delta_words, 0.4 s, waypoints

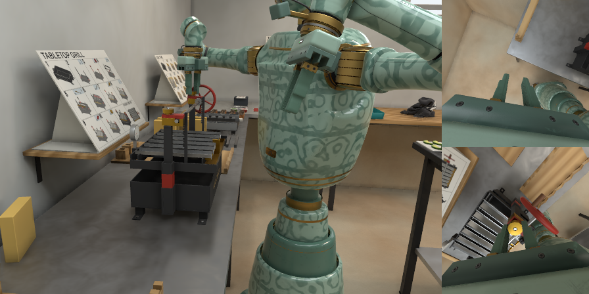R -98 153 1306, -1 100 -1, 66 1 75, 27. L 123 93 620, -34 93 -15, -9 13 99, 28. Base. Camera 484, 1 27 96, 100 -3 0

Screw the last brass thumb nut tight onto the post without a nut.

R right 0 tipnear 1 cw 51 tipright 1 close 27 L right 0 cw 1 B500500500
